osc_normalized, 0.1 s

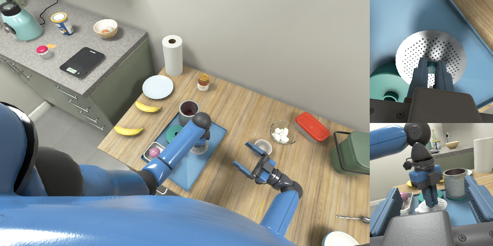R 401 -144 213, 39 91 13, 92 -39 1, 94. L 455 46 81, 1 0 -100, -96 -26 0, 14. Base. Camera 94 17 917, 48 13 -87, 26 -97 0

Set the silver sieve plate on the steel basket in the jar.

[0.000, 0.000, 0.000, 0.000, 0.000, 0.000, -1.00, 0.015, 0.008, 0.075, 0.000, 0.000, 0.115, 1.00, 0.000, 0.000, 0.000]
